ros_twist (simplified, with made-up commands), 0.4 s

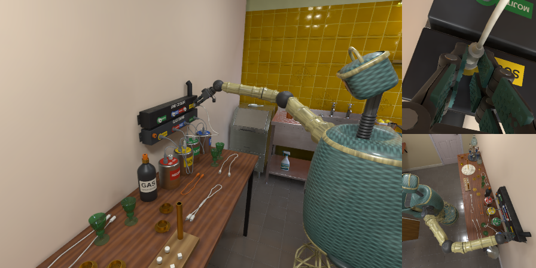R 1044 -598 433, 78 1 -62, -3 100 -2, 15. Base. Camera 258 915 804, 41 -84 -35, -90 -45 1

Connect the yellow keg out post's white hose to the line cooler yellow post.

twist: {linear: {x: -0.001, y: -0.003, z: -0.003}, angular: {x: -0.01, y: 0.01, z: 0.00}}
gripper: {position: 0.030}
cmd_vel: {linear: {x: -0.001, y: 0.000}, angular: {z: -0.003}}
